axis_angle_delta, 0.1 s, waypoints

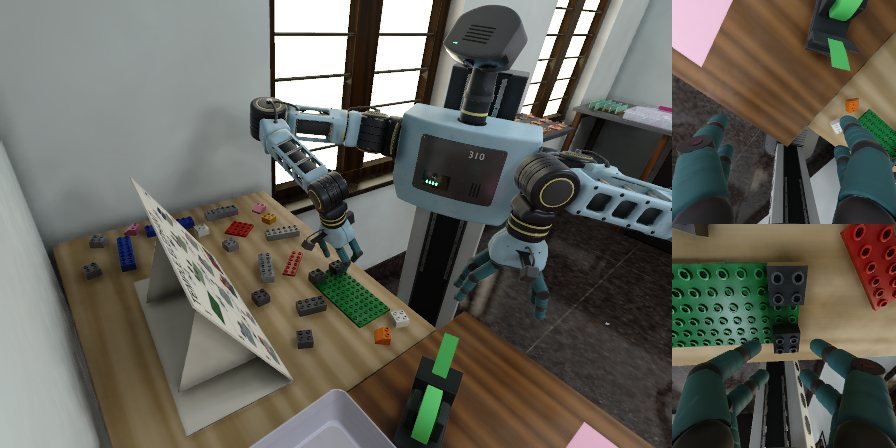R 298 -201 51, -31 8 -95, -42 -91 6, 50, tips 18 -31 130, 19 35 131, -19 25 130, -19 -25 130. L 431 151 191, -1 0 -100, 19 -98 0, 112, tips 19 66 131, 19 -66 131, -19 -66 131, -19 66 131. Base. Camera 1013 76 624, -78 -33 -53, -43 90 8

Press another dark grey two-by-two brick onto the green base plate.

right position: 9.7 -5.7 2.0; rotation: -0.25 -0.97 -0.04 11.3; gripper: 4.5; thumb: 0.1 0.0 0.0; index: 0.0 -0.4 0.0; middle: 0.0 0.5 0.1; ring: 0.0 -0.5 0.1
left position: 0.0 0.0 -0.1
base: 0.0 0.0 0.0
